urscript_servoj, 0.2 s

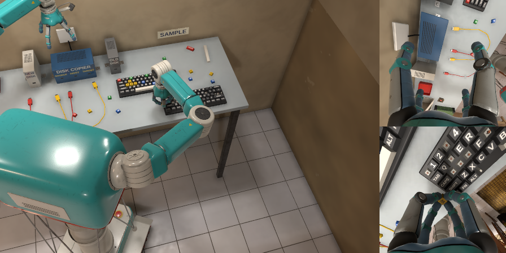R joints 68 43 -62 83 -103 90 27, 524 -207 873, 1 0 -100, -91 -42 0, 11, tips 0 -12 123, 12 0 123, 0 12 122, -13 0 122. L joints 98 51 -68 67 -80 105 -51, 555 255 1121, 0 0 -100, 0 -100 0, 126, tips 0 73 123, 73 0 123, 0 -73 123, -73 0 123. Torso joints 428. Base. Camera -431 -525 2194, 54 11 -83, 26 -97 5
servoj([1.1953, 0.7485, -1.0844, 1.4539, -1.7934, 1.5743, 0.4706]) # right
rq_move(232) # right
set_thumb([0.000, -0.012, 0.123]) # right
set_index([0.012, 0.000, 0.123]) # right
set_middle([0.000, 0.012, 0.122]) # right
set_ring([-0.013, 0.000, 0.122]) # right
servoj([1.7169, 0.8901, -1.1853, 1.1615, -1.4026, 1.8410, -0.8983]) # left
rq_move(0) # left
set_thumb([0.000, 0.073, 0.123]) # left
set_index([0.073, 0.000, 0.123]) # left
set_middle([0.000, -0.073, 0.123]) # left
set_ring([-0.073, 0.000, 0.123]) # left
set_torso([0.428])
set_base([0.000, 0.000, 0.0000])

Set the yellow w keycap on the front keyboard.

servoj([1.1932, 0.7339, -1.0582, 1.3763, -1.8017, 1.5776, 0.7592]) # right
rq_move(255) # right
set_thumb([0.000, -0.009, 0.121]) # right
set_index([0.005, 0.000, 0.120]) # right
set_middle([0.000, 0.007, 0.119]) # right
set_ring([-0.009, 0.000, 0.120]) # right
servoj([1.7170, 0.8895, -1.1855, 1.1607, -1.4027, 1.8412, -0.8986]) # left
